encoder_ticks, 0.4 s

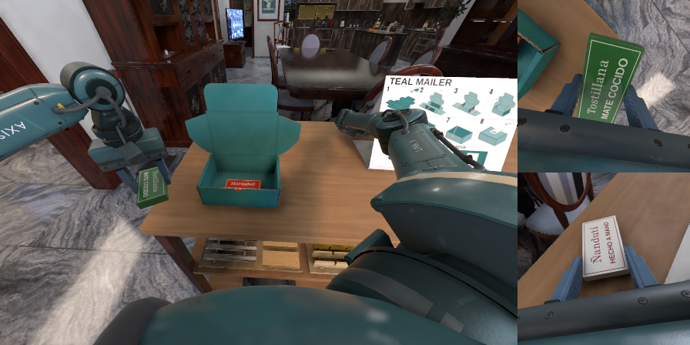R joints 84 59 -121 33 -131 52 95, 456 -835 839, 2 -88 -47, -100 -3 2, 55. L joints 93 15 -79 85 -88 101 -115, 472 16 937, 1 0 -100, 10 100 0, 55. Torso joints 290. Base. Head -32 42. Camera 100 -45 1224, 63 -39 -67, -53 -85 0
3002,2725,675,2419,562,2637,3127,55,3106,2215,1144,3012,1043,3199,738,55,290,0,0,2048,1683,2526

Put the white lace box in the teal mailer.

3100,2743,632,2615,494,2749,3205,46,3104,2216,1142,3014,1041,3196,738,46,292,0,0,2048,1684,2526
